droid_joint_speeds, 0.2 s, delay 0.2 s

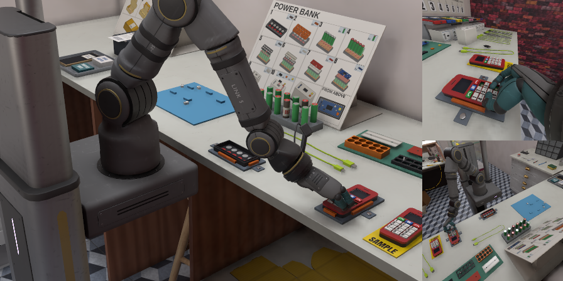R joints 72 26 13 130 0 -26 46, 330 -377 20, 62 -5 -78, -9 -100 -1, 4, tips 15 25 91, 16 47 92, 5 36 58. Torso joints 506. Base. Camera -500 -971 640, 57 70 -44, 78 -63 0

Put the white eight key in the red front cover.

[0.00, 0.00, 0.00, 0.00, 0.00, 0.00, 0.00, 0.94, -0.001, -0.019, 0.006, -0.002, 0.016, 0.008, 0.000, 0.000, 0.000, 0.000, 0.000, 0.000, 0.00]
